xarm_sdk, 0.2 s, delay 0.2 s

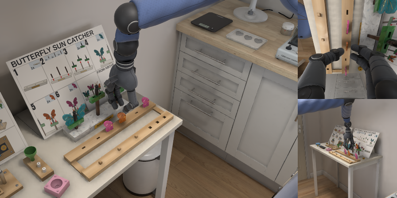R 782 88 102, 6 2 -100, 96 26 6, 17, tips 0 -21 176, 15 19 178, -15 19 178. Base. Camera 10 489 844, 65 -43 -63, -52 -85 6
arm.set_servo_cartesian([782.2, 87.6, 102.2, 176.6, -0.5, 105.2])
arm.set_gripper_position(95)
arm.move_thumb(0.0, -20.6, 176.2)
arm.move_index(15.2, 18.9, 177.8)
arm.move_middle(-15.2, 19.0, 178.4)
base.move(0.0, 0.0, 0.0)

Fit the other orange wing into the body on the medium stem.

arm.set_servo_cartesian([783.2, 88.9, 70.1, 177.3, 0.2, 106.0])
arm.set_gripper_position(68)
arm.move_thumb(0.0, -17.6, 176.2)
arm.move_index(15.2, 14.9, 177.8)
arm.move_middle(-15.2, 14.0, 177.4)
